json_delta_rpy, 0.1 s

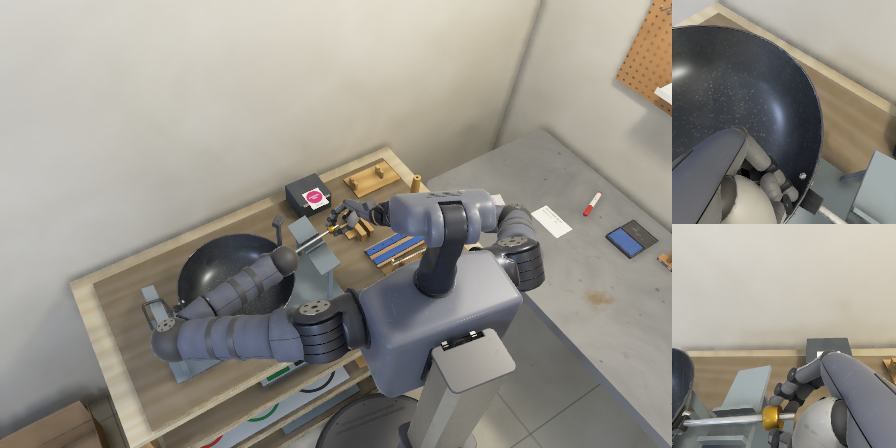R 496 28 223, 2 70 -71, 100 1 4, 14, tips 12 29 124, 25 60 126, 5 58 122, -10 43 56, -22 41 51. L 458 191 191, 34 -57 -75, -44 -80 41, 0, tips 21 -44 80, 18 -44 123, 6 -44 74, -10 -40 66, -22 -39 60. Base. Camera -412 401 1478, 57 -24 -78, -36 -93 2

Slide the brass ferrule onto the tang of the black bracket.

{"right": {"position": {"x": 0.0, "y": -1.4, "z": 0.6}, "grip": 0.16, "thumb": {"thumb_x": -0.3, "thumb_y": -4.1, "thumb_z": 0.5}, "index": {"index_x": 0.6, "index_y": 3.2, "index_z": 0.6}, "middle": {"middle_x": 0.0, "middle_y": 1.6, "middle_z": 0.1}}}
